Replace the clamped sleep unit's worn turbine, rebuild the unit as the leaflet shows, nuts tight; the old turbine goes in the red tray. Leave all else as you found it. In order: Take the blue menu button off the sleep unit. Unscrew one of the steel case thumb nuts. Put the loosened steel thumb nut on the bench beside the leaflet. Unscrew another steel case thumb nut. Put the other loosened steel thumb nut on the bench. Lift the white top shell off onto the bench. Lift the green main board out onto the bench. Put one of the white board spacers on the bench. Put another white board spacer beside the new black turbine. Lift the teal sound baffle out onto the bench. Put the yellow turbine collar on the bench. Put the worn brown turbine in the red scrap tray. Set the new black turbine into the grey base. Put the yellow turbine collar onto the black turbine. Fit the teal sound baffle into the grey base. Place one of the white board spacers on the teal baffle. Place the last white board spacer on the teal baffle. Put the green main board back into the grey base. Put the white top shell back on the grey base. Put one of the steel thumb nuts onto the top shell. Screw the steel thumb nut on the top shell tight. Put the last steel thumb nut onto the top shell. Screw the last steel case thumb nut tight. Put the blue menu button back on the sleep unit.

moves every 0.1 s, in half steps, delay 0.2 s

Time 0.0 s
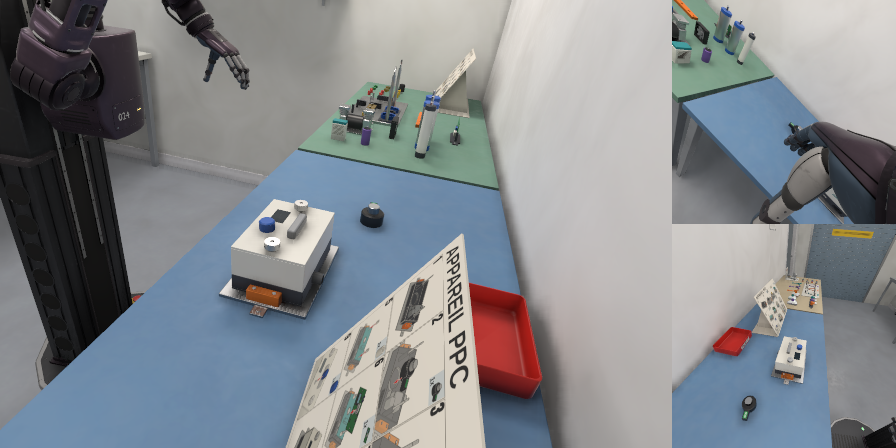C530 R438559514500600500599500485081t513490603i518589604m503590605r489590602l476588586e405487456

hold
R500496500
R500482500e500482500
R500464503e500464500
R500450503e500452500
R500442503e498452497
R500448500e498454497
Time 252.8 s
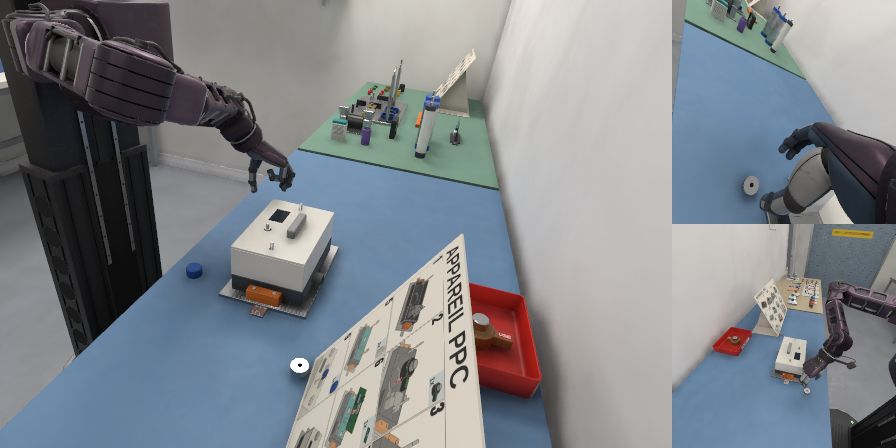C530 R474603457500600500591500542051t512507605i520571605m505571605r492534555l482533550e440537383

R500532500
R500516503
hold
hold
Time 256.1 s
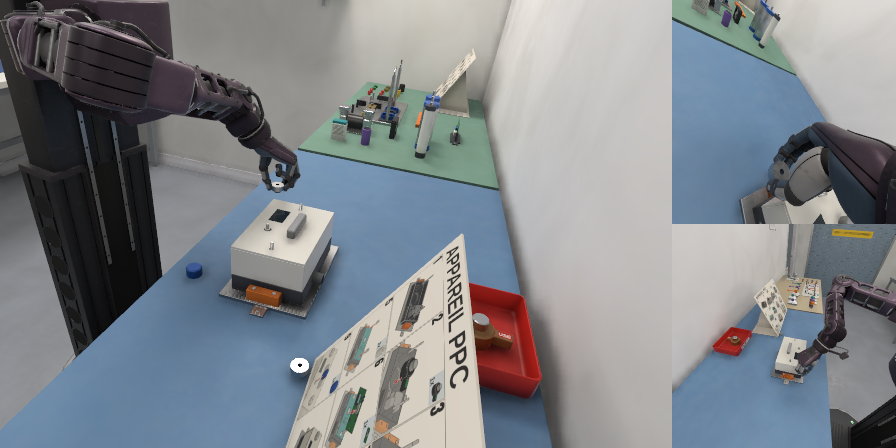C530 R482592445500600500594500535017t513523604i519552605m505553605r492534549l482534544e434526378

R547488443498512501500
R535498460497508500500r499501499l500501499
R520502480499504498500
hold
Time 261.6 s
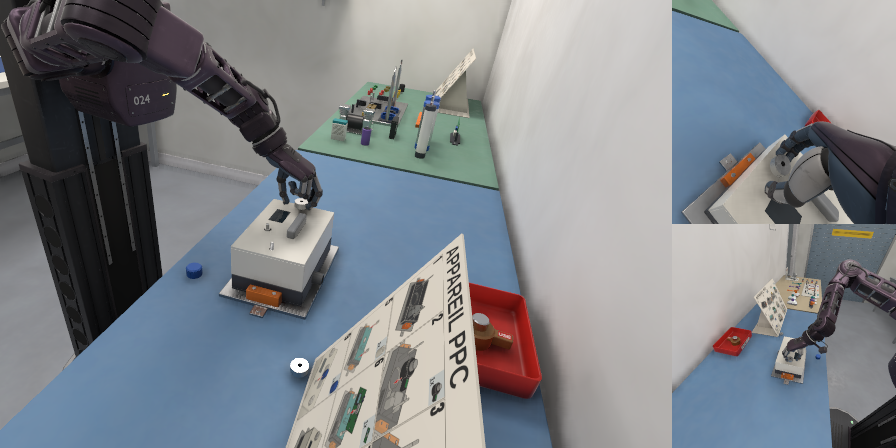C530 R491593429500600500600500492031t513520605i521564606m505561606r492534555l482533550e435514382

R522500531e525500526
R507500545i500500501m500501500e525498529
R505498552i500501500m500501500
R496498547t508504500
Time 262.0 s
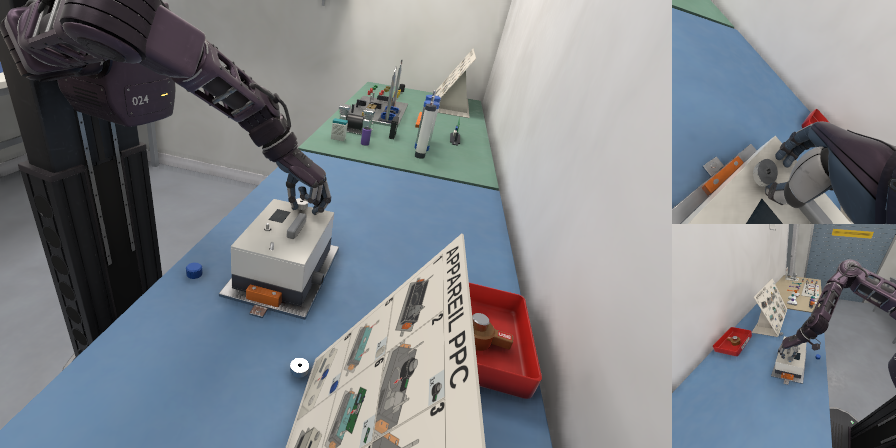C530 R496593430499600500600501491029t508517604i520559605m505559605r492534555l482533550e438514386

R477498533t508508500
R464500506
R465500474t500501500
R478500456
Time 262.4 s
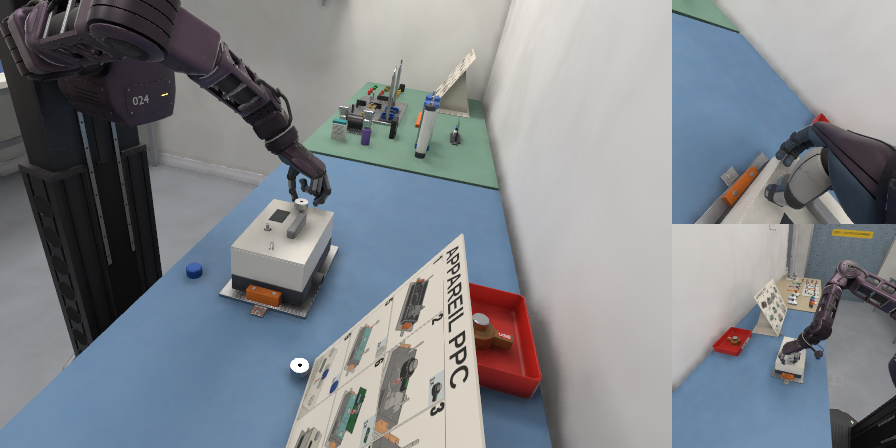C530 R493593437500600500600500492028t514519605i520560605m505560605r492534555l482533550e440514388

R492500448e469492471
R511500459t499499500m499492499
R531500475i498494499
R537500504i499495500m500499500
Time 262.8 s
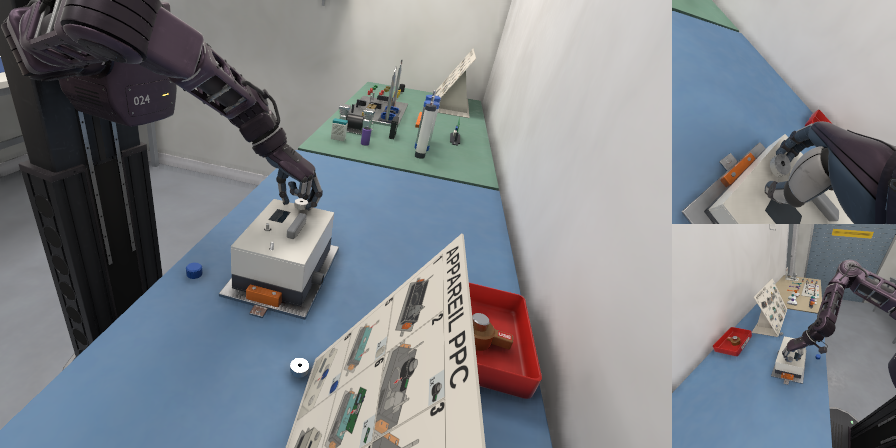C530 R491593429500600500600500492031t513520605i521565606m505561605r492534555l482533550e435513383

R521500530i500499500
R507500545m500501500
R505498552
R497498545t507504500
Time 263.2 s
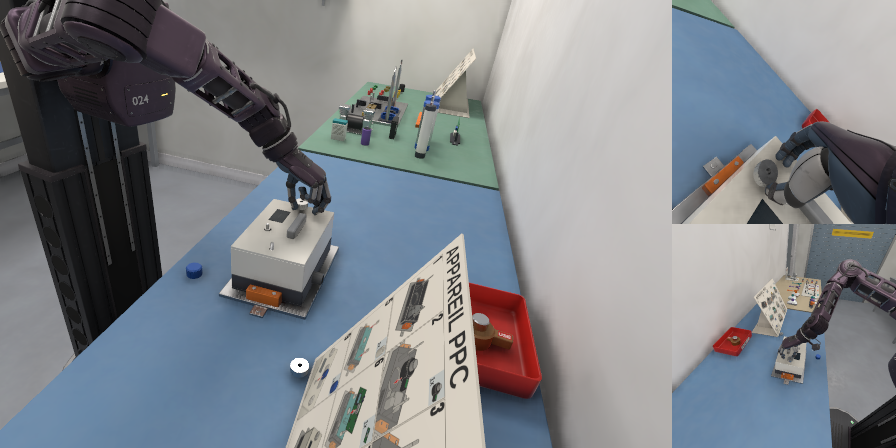C530 R496594430499600500600501491029t508517604i520559605m505559605r492534555l482533550e438514386

R477498533t507508500e506496508
R464500506t503505500e489494489
R465500474t500501500e474496470
R478500456e468496466
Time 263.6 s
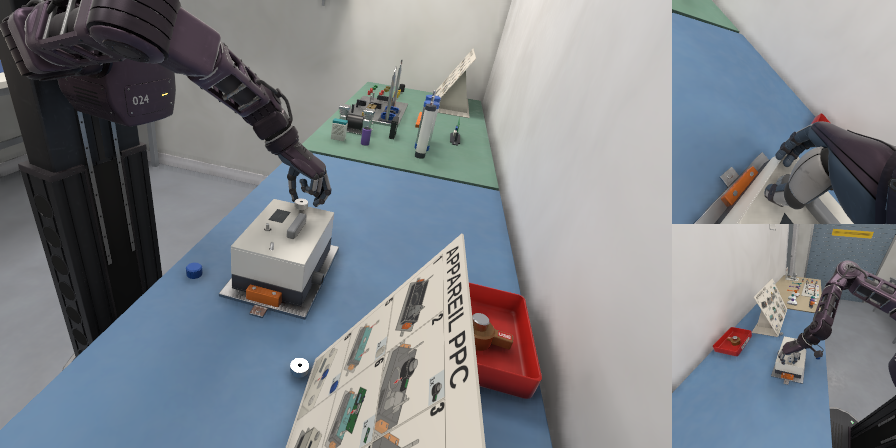C530 R493593437500600500600500492028t513519605i520560605m505559605r492534555l482533550e440514388

R492500448e467500465
R511500459m499493498e479510473
R531500475i498494499m500496499e499510496
R536500494m500499500e511502511
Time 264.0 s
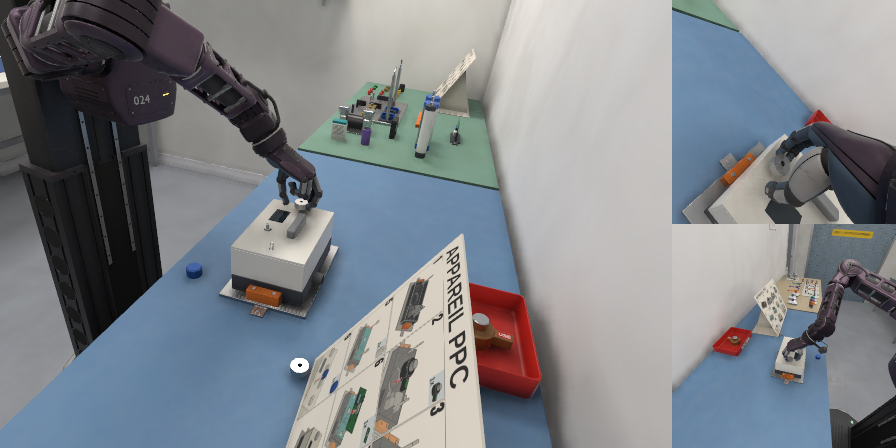C530 R491593429500600500600500492031t513519605i521565606m505561606r492534555l482533550e435514382

R525500503i500499500e510500510
R509498505m500501500
hold
hold
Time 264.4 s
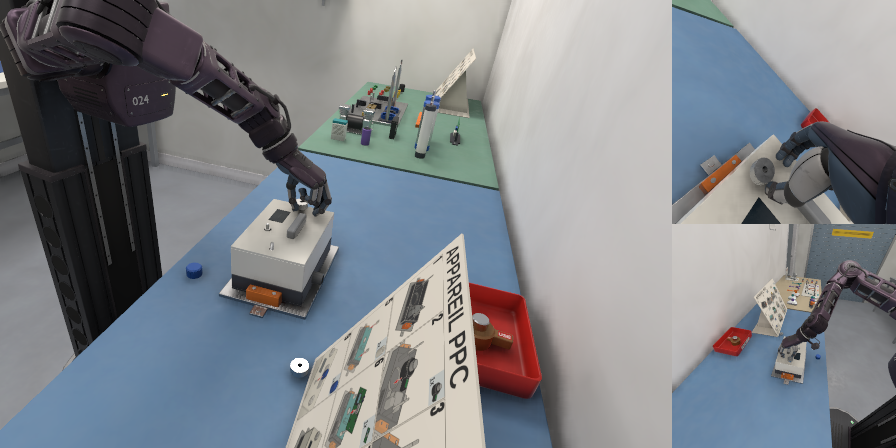C530 R496594427499600500600501491028t513519605i520559605m505559605r492534555l482533550e436515383

R496500521
R495500539
R501500550
R505498552
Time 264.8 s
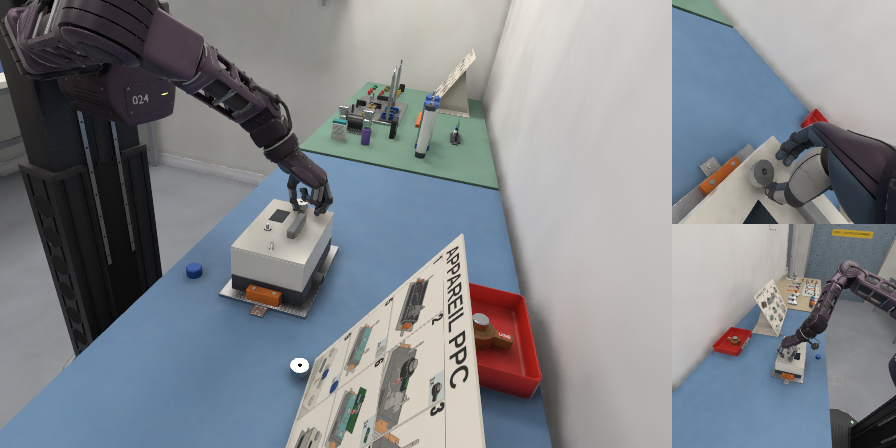C530 R496594429500600500600500491029t510518605i520559605m505560605r492534555l482533550e438515385

R489498541t508506500
R468500520t506508499e497496500
R461500490t501502499e480494478
R472498464t499500500e470494468
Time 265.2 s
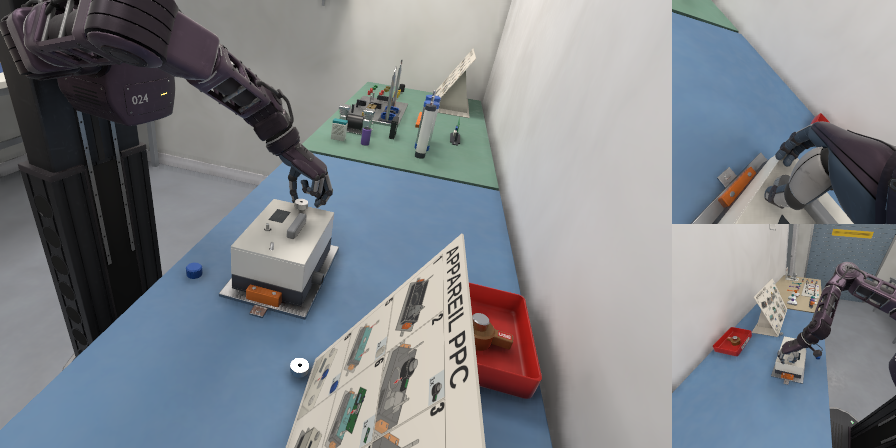C530 R494594437500600500600500491029t513518605i520559605m505560605r492534555l482533550e440515388

R487498451e466498463
R501502449m499494499e472496474
R521502466m499493499
R537500489i498494499m500497500
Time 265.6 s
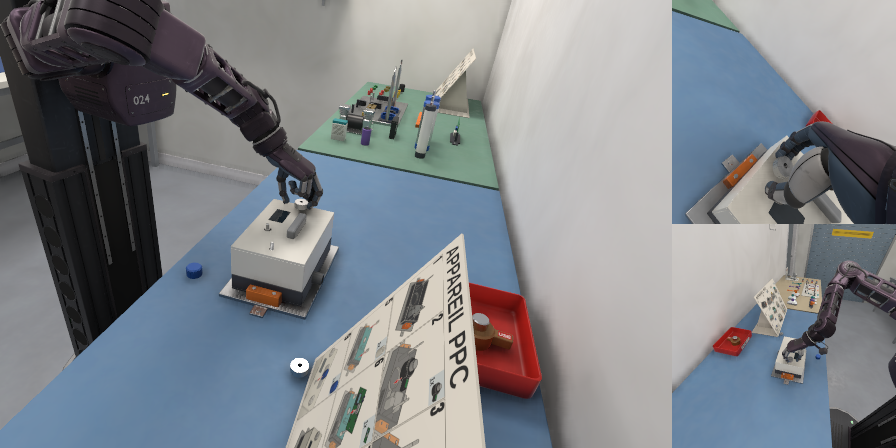C530 R490593431500600500600500492032t513519604i521565606m506563606r492534555l482533550e435515382

R530498519m500499500
R512498539i500499500m500501500
R504500548i500501500
R504498550t505502500
